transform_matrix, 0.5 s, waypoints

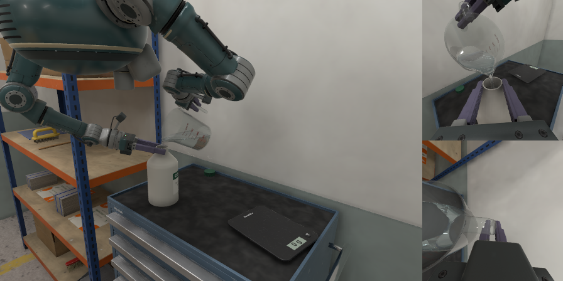R 412 28 331, 82 37 -43, 51 -13 85, 10. L 267 59 196, 72 -65 -25, -67 -74 0, 41. Camera -296 -614 482, 75 60 -28, 63 -77 2
right matrix: -0.261 0.511 0.819 0.412 0.918 -0.132 0.374 0.028 0.299 0.850 -0.434 0.331; gripper: 0.010
left matrix: 0.186 -0.671 0.718 0.267 -0.170 -0.742 -0.649 0.059 0.968 -0.001 -0.252 0.196; gripper: 0.041

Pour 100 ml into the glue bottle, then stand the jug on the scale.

right matrix: -0.265 0.497 0.826 0.410 0.918 -0.131 0.373 0.028 0.294 0.858 -0.422 0.334; gripper: 0.000
left matrix: 0.188 -0.671 0.717 0.267 -0.172 -0.742 -0.648 0.059 0.967 -0.002 -0.255 0.195; gripper: 0.035
